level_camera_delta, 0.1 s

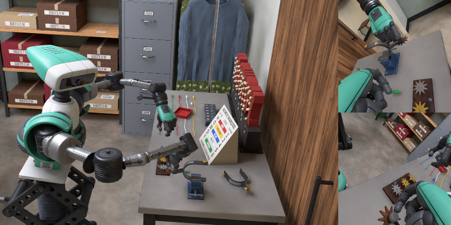R 53 923 1407, -2 100 5, -37 -6 93, 10, tips 19 29 106, 18 64 108, 7 44 63, -10 42 57, -22 42 51. L 16 882 1645, 1 100 -3, -46 3 89, 30, tips 16 -16 107, 16 -78 107, 6 -44 75, -10 -40 66, -22 -39 60. Base. Camera 1033, 2 42 91, 100 -5 0

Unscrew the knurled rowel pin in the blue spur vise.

R500499500502556500503t499498500i499504499m500498507r500499506l500498504 L500500501500500500501t500501500i499500500m500501499r500500499l500500500 B500500500
